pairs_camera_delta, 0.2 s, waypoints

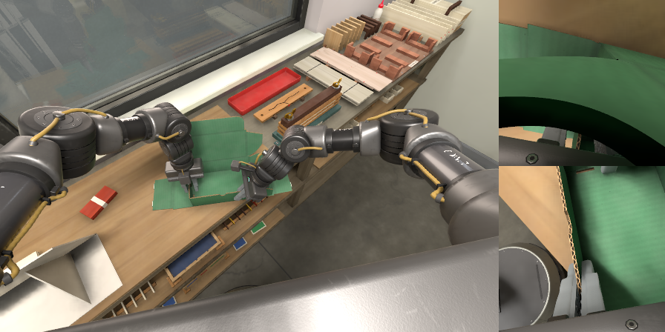R -38 99 766, -54 52 66, -15 -83 53, 3. L -201 76 803, 1 67 75, 99 -13 10, 24. Base. Head -11 56. Camera 736, 0 -56 -83

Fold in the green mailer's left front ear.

R: position x=-2 y=+5 z=+7 rotation rx=-0.6 ry=-0.2 rz=+0.0 grip=-2 | L: position x=-1 y=-9 z=-5 rotation rx=-8.0 ry=+1.2 rz=-0.8 grip=-1 | base forward=+0 left=+0 turn_left=+0.0
